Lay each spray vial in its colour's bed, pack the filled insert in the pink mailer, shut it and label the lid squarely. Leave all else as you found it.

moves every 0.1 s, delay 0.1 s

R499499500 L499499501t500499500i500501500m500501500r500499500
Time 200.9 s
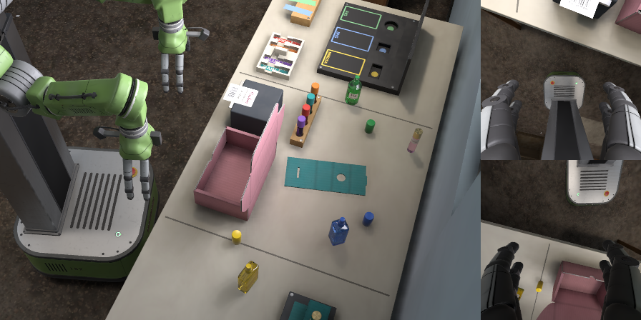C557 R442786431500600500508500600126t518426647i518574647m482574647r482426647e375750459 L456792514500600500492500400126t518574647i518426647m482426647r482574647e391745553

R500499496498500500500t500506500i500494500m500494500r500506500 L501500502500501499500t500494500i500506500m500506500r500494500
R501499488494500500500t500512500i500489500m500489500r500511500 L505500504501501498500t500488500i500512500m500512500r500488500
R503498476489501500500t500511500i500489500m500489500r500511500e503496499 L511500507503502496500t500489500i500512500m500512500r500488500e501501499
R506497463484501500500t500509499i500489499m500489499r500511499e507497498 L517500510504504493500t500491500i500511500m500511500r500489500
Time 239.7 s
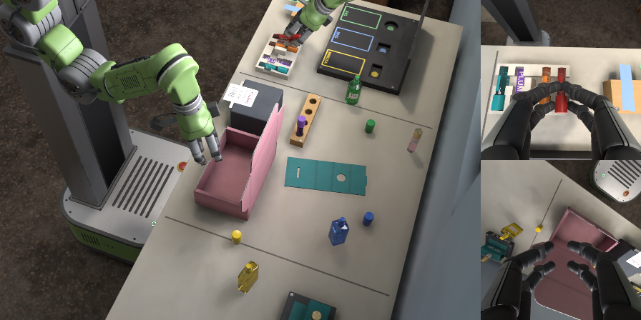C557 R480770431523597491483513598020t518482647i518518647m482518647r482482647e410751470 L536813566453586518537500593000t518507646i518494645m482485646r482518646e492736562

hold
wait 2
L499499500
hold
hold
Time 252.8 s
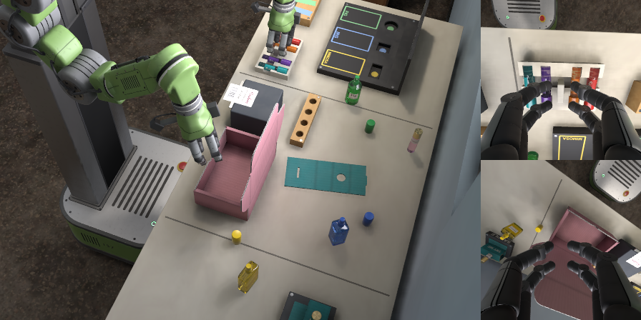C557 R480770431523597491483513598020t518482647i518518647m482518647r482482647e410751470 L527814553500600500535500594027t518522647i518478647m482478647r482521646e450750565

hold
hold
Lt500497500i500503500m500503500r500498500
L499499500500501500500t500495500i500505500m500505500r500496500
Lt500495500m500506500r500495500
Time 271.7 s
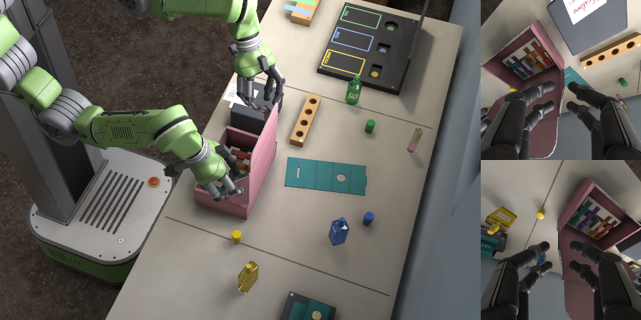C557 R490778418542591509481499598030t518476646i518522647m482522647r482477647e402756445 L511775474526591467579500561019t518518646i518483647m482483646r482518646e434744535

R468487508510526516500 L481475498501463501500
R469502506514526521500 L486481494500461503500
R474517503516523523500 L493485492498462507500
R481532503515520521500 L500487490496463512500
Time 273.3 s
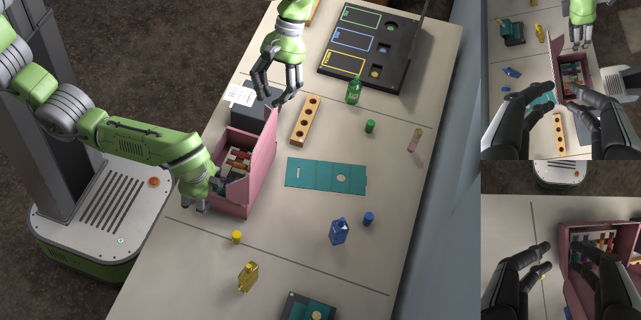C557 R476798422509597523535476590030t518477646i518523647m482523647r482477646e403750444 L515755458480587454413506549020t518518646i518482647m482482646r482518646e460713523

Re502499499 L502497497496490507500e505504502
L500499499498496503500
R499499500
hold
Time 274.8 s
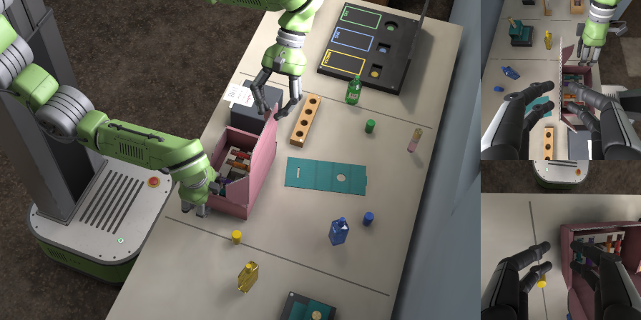C557 R476805422509597522536476590030t518477646i518523647m482523647r482477646e402753444 L514762452478582447407500538020t518518646i518482647m482482646r482518646e461719523

L497507495
R498505501
L500500501
L500500501
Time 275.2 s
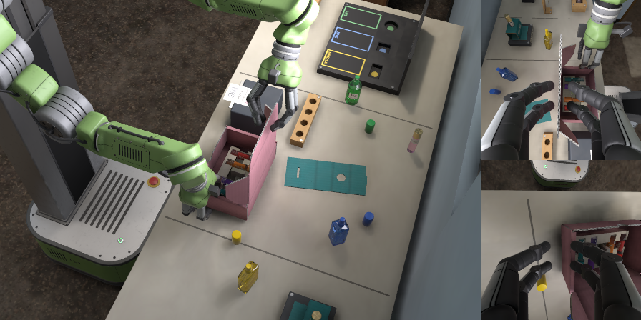C557 R476807422510597522537475590030t518477646i518523646m482523646r482477646e402754444 L513766449479582447407500537020t518518646i518482647m482482646r482518646e460721522

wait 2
L500499500
Ri500500501
hold
L500500500
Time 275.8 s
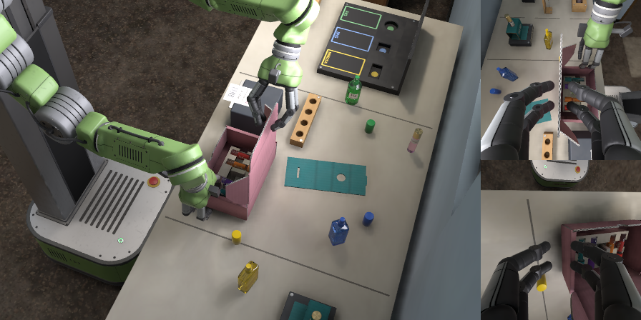C557 R476807422510597523537475590030t518477646i518523646m482523646r482477646e402754444 L513766450479582447407500537020t518518646i518482647m482482646r482518646e460721522

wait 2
Lt500496500i500505500m500505500r500496500
hold
Li500505500r500496500
Lt500496500i500505500m500505500r500496500
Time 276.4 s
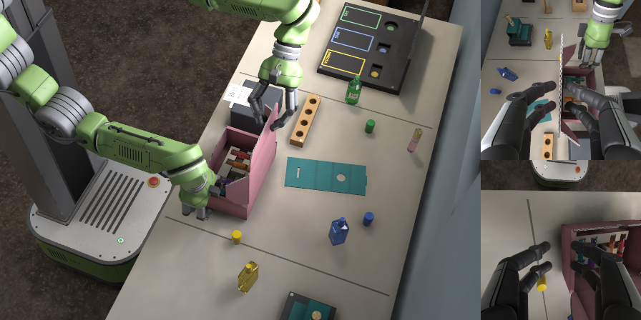C557 R476807422510597523537475590030t518477646i518523646m482523646r482477646e402754444 L513766449479582447407500537013t518515646i518486647m482486646r482515646e460721522

Ri500499502m500500501 Lt500496500i500505500m500505500r500496500
Li500505500r500496500
Lt500496500i500505500m500505500r500496500
Lt500496500i500505500m500505500r500496500
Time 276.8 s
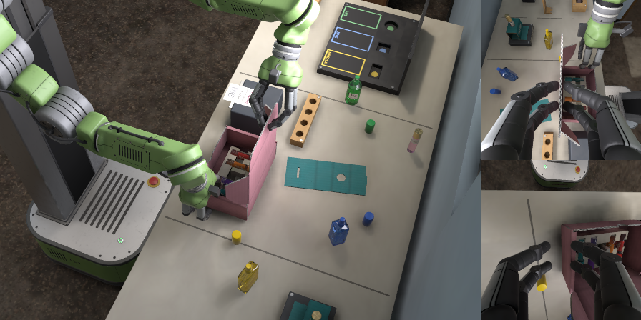C557 R476807422510597523537475590031t518477646i518523647m482523647r482477646e402754444 L513766449479582447407500537004t518511646i518491647m482490647r482511646e460721522

Lt500496500i500505500m500505500r500496500
Lt500501500i500501500m500500499r500498500
Lt500496498i500507496m500507496r500494497
Lt500492496i500513493m500513494r500488494
Lt500488495i500517491m500517492r500484492
Ri500499500
Rm500500499 L499499501499500498500
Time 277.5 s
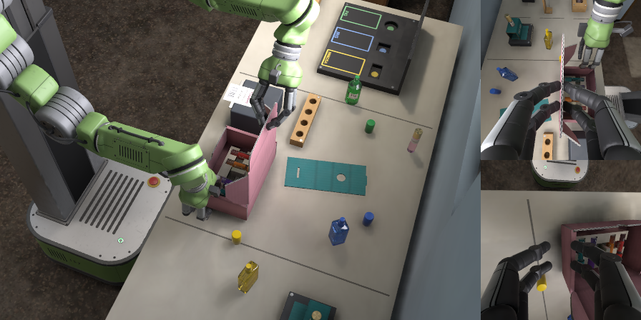C557 R476807422510597523537475590030t518477646i518523647m482523647r482477646e402754444 L513766449479582447407500537000t518508646i518494646m482494646r482508646e460721522

L497499501497500494500
L494500502495500487500
L491501504492500480500
L488503505490500475500
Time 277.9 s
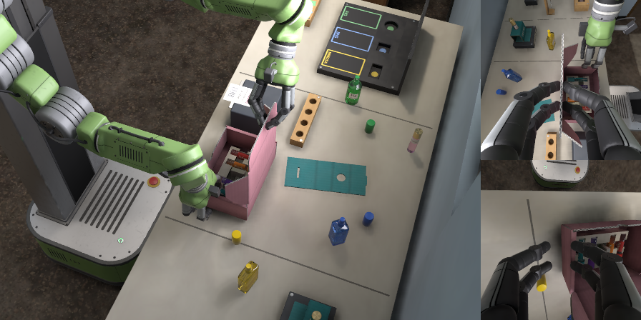C557 R476807422510597523536475590031t518477646i518523646m482523646r482477646e402754444 L513766450487581444408510537000t518507646i518494646m482494646r482508646e455725524

L488504505489500472500
L488506505489501471500
L489509504488501470500
L490511504488501470500t500493496i500519491m500513494r500483492
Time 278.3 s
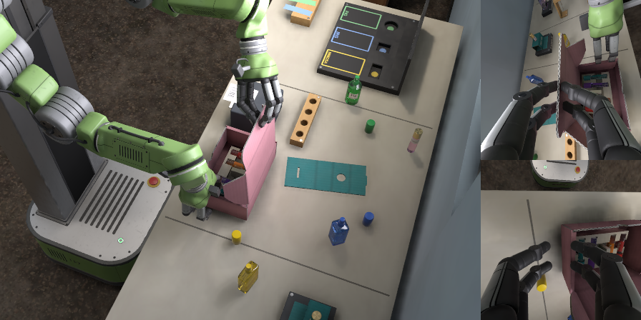C557 R476807422510597523537475590030t518477646i518523646m482523646r482477646e402754444 L509767451516571432419549532000t518505645i518492647m482495646r482509646e436740535

L491513504488500470500
L492515503488500470500
Ri500499501 L493516503489501469500t500495497
L495517502489501470500i500520490m500514493
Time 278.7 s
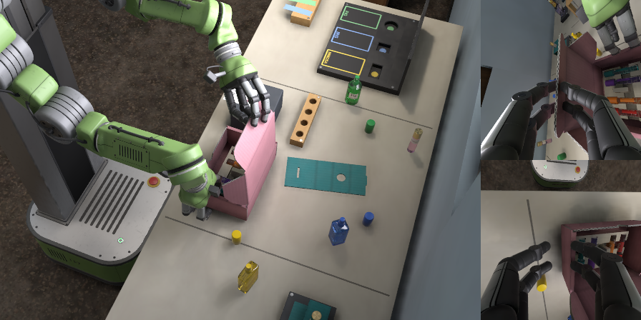C557 R476807422510597523537475590030t518477646i518523646m482523646r482477646e402754444 L506769452541546421447582520000t518505645i518491647m482495646r482509646e418752546

Ri500499501 L496517501490500473500
Ri500499501 L497516501491500475500
Ri500499502 L499514501492500478500r500483492
L500513500493499482500
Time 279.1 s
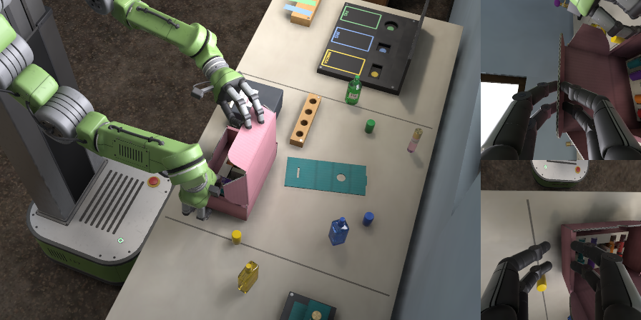C557 R476807422510597523537475590030t518477646i518523646m482523646r482477646e402754444 L504773453553515416483598506000t518506645i518492647m482495646r482508646e410762552

L501512500494499484500
L501512500494500484500
L502512499494500483500
L503512499493500482500
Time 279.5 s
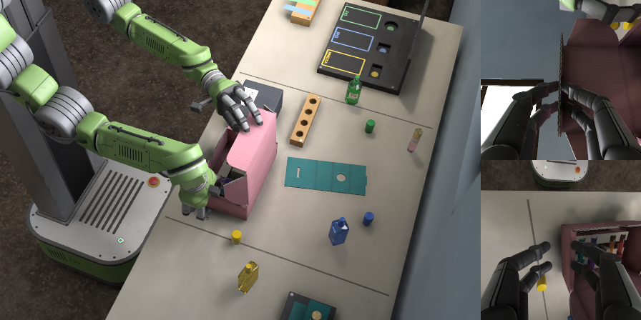C557 R476807422510597523537475590030t518477646i518523647m482523646r482477646e402753444 L504776453554493416508600496000t518506645i518492646m482494646r482508646e409769552

R498505501 L503510500494499484500
L503508500495499487500
L502506500497499492500
hold
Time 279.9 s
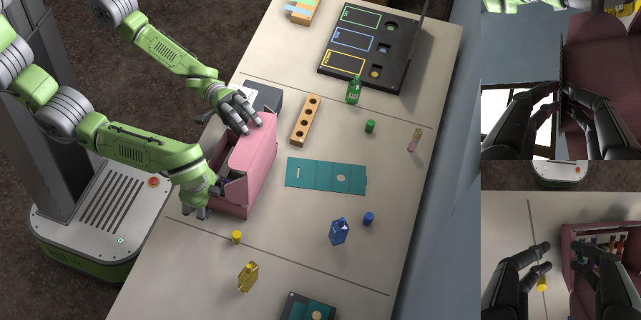C557 R476807422510597523537475590030t518477646i518523647m482523646r482477646e402753444 L504778453550473418530595488000t518506645i518493646m482494646r482508646e415770548

L501503501500500500500
hold
Ri500499500
Lt500494497i500517492m500514493r500486493
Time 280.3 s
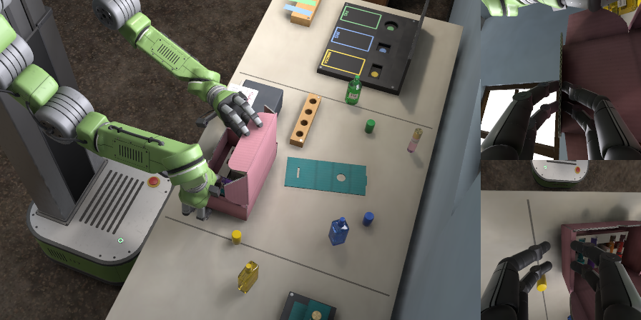C557 R476807422510597523537475590030t518477646i518523647m482523646r482477646e402753444 L504779453549471418533593486000t518507645i518493646m482494646r482508646e416770547

L500501501502500505500t500497499i500508497m500506497r500494497
L500498501504500510500t500501500i500499500m500499500r500501500
L499496501506500514500
L499495501507500516500t500502500i500498500m500499500r500502500
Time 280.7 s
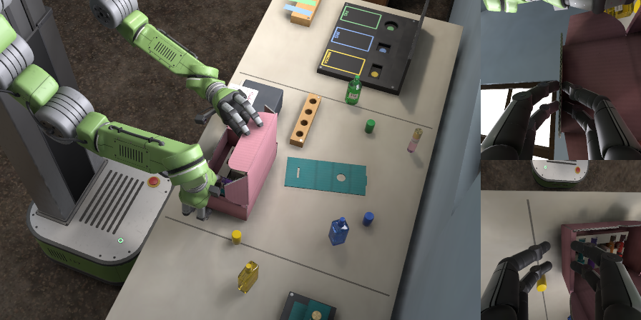C557 R476807422510597523537475590030t518477646i518523646m482523646r482477646e402753444 L504778453551478417524596490001t518507645i518491647m482492647r482509646e414770549

L499494500507500516500t500502500i500499499m500499499r500503500
L499494500506500516500t500504500i500498499m500498499r500504500
L499493500506500516500t500510500i500491499m500489499r500510500
L500492500507500516500t500512501i500486499m500484499r500511501
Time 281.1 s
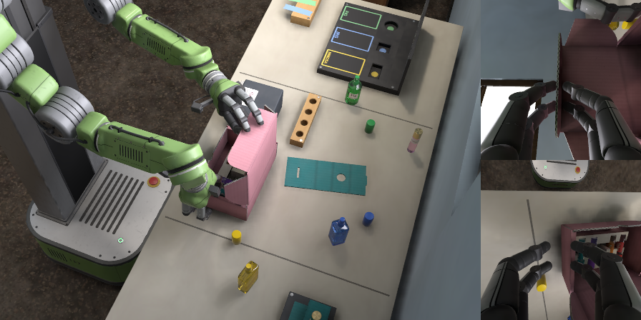C557 R476807422510597523537475590030t518477646i518523646m482523646r482477646e402754444 L504776453554498416502600499008t518511645i518487647m482489646r482512646e409769552

L501492500507500517500t500510501i500487499r500510501
L501493500507499518500i500490500m500494501
L501492501508499520500i500499500m500500501
L501486503510500525500t500501500i500503501
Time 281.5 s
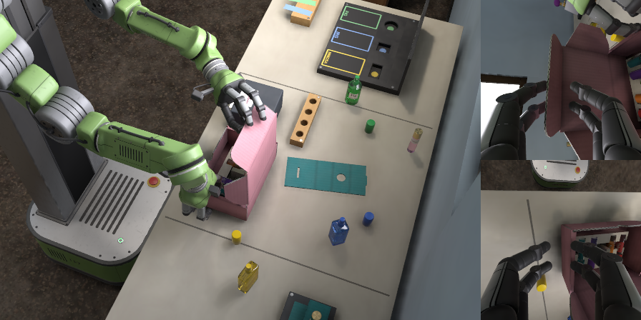C557 R476807422510597523537475590030t518477646i518523646m482523646r482477646e402754444 L504773453552520417477597509033t518522646i518473646m482475646r482522647e410764552

L502482510512501529500
Ri500499501 L500481530512504524500
R497502500 L500485547512509516500
R494495497i500499501 L510497555513517512500
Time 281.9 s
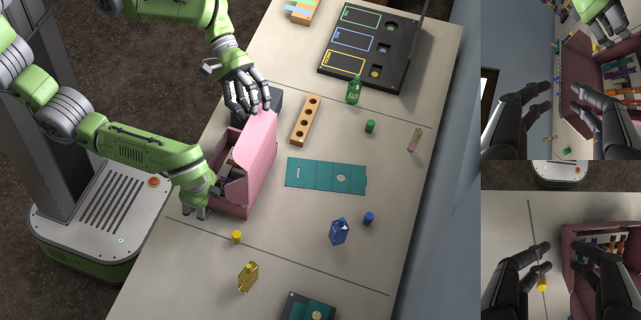C557 R476807422510597523537475590030t518477646i518523646m482523646r482477646e402753444 L504768461537549421447581525030t518523646i518476647m482477647r482523647e416758548

R491484492i500499501 L524509555514524512500
R490466484501502500500 L533516551515528514500
R490458479504506502500 L535519539515526517500
R499465476510514504500i500500499 L534519510513517520500
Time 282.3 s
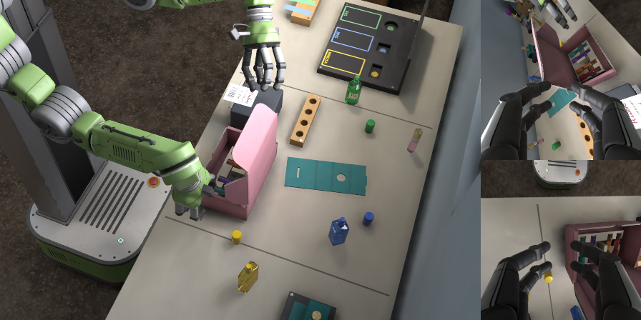C557 R473798417510597523539474589030t518477646i518523647m482523646r482477646e401752443 L513773483501568427448563558030t518523646i518477647m482477647r482523647e435750545

R509476476517522506500 L529521483512508523500
R516483475521528507500 L521518473510503520500e558460475
R518486475522531507500 L514512476507501514500
R519487477522532507500 L506506485504500507500
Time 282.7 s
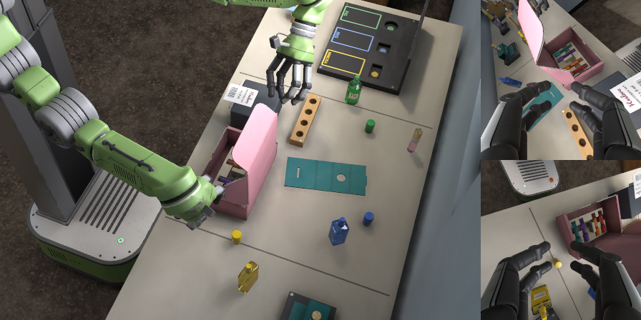C557 R477788408513589543567460563030t518477646i518522646m482523646r482477646e408740432 L524781478471574439441536572030t518523646i518477647m482477647r482523647e465734537

R520487480522531508500
R527487492519526510500e524477472 L498499501
R535489507515519512500
R534493516510510511500
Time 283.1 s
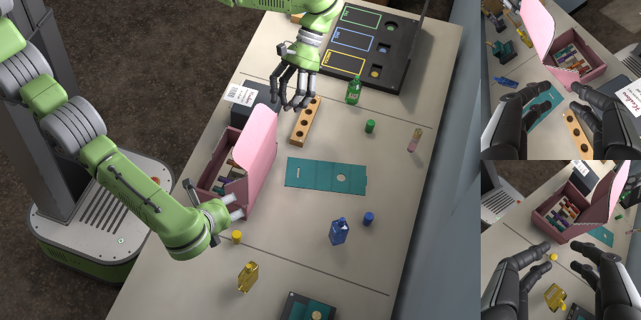C557 R488784402522576561590459518030t518477646i518523646m482523646r482477646e416729418 L525782476468574441439532573030t518523646i518477647m482477647r482523647e470730534

R526495516505504507500
R513499511501501504500
R503499505
R498498502
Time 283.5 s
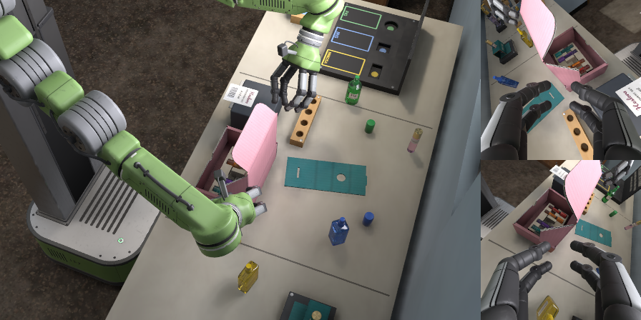C557 R498782407518574565594468510030t518477646i518523646m482523646r482477646e426721415 L525782476468574441439532573030t518523646i518477647m482477647r482523647e470730534

hold
hold
hold
hold
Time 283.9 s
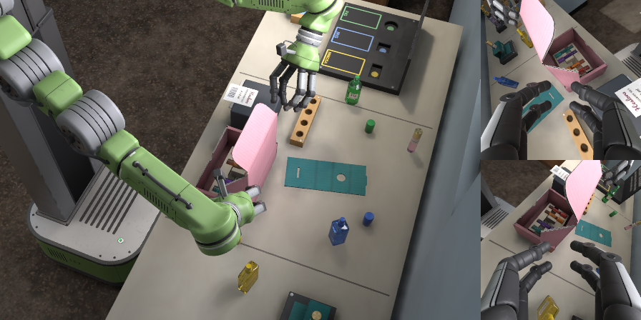C557 R497782407519574564594468510030t518477646i518523646m482523646r482477646e427722415 L525782476469574441439532573030t518523646i518477647m482477647r482523647e470730534

L499500501
hold
hold
R500499510500500499500 L494499493
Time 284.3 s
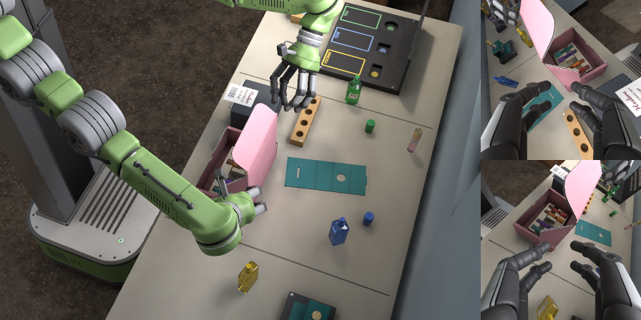C557 R497782407519574564594468510030t518477646i518523646m482523646r482477646e427722415 L525782476468574441439532573030t518523646i518477647m482477647r482523647e470730534

R502499520500501499500 L490499484499500499500
R503500527499501498500 L487499478498501498500
R501501528498501495500 L485500479498501496500
R492505523496500488500 L480504488495500489500
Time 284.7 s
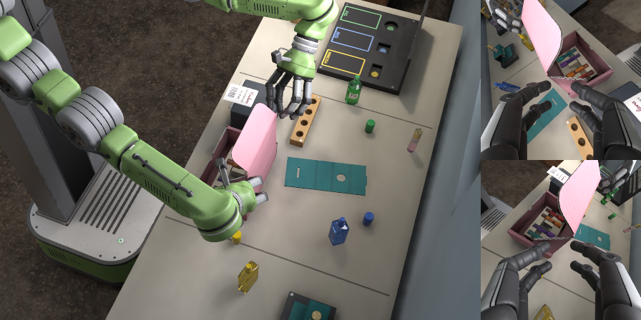C557 R499782415521575563593466510030t518477646i518523646m482523646r482477646e424725420 L522782469469574440441535573030t518523646i518477647m482477647r482523647e468732532

R483509517493500482500 L477509500492500482500
R478513513491500477500 L475513507490500477500
R478514511491500475500e452544530 L477514508489500475500e468523512
R483514508492500479500t500502500i500496499m500497499r500504499 L482514507491500479500
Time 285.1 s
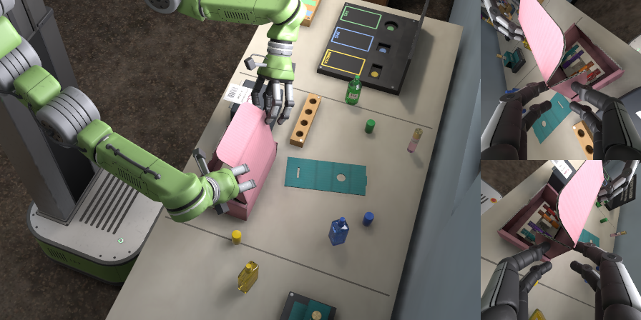C557 R493786421541573555581443514031t518477646i518524647m482523646r482477646e409739432 L513786468488572432453556568030t518523646i518476647m482477647r482523647e451745536

R489513505494500485500t500505499i500490498m500492498r500508498 L488512505493499484500
R496509502497500492500r500508498 L495508503496499491500t501500501
R499505500499500496500i500492498 Li500502499e493516502
R500502500i500495499m500499500r500501500 Le499511501
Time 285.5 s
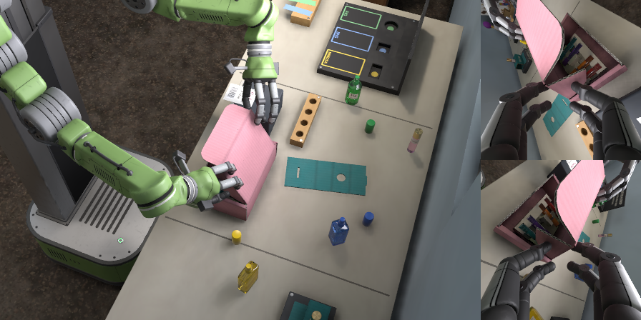C557 R490789422554568550569431519025t518479646i518520646m482517644r482484645e397749440 L510790470502568426465570563031t519523647i518476647m482477647r482523647e436750542

Rt500501500i500497499m500502501r500498501 Li500501500
Rt500499500i500498499m500503501r500497501
Ri500499500m500504501r500496501
Rt500499501m500503501 L498499500t499499499
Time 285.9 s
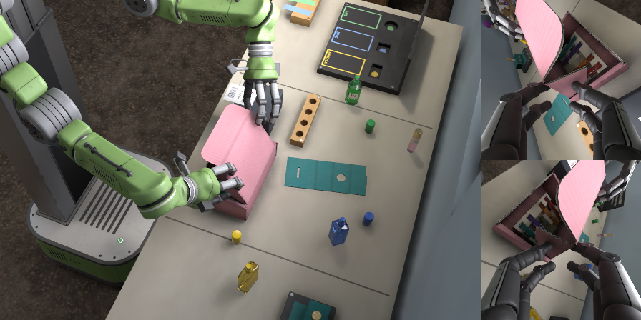C557 R490790422554567550569430519025t518480646i518521646m482518645r482483645e396750440 L510790470502568426465569563030t519523647i518477647m482477647r482523647e436753542

Rt500499501i500499500m500503501
R499501501i500499500r500498501 L499499500500500499500
R498505502498500497500 L497501501498500496500
R497509502496500492500t500499500i500499500 L494504502497499493500
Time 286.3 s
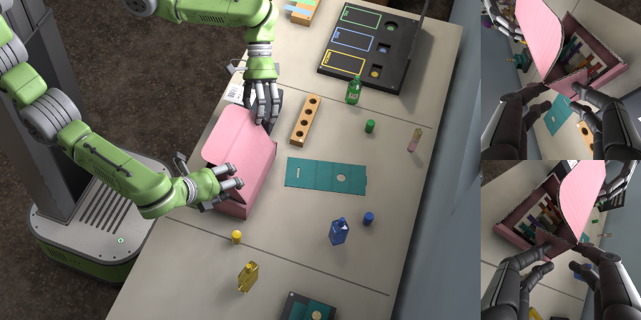C557 R490790422555567550569430519027t518479646i518522646m482521646r482480646e396750440 L510790470503567426466570563030t518524647i518477647m482477647r482523647e436753542

R495514503494500486500 L490508504495499488500
R495518503493500482500m500501500 L488511505493500484500
R496520502492500481500i500498500 L488513505492500482500t501499500
R499520501492500481500 L490513504492499483500
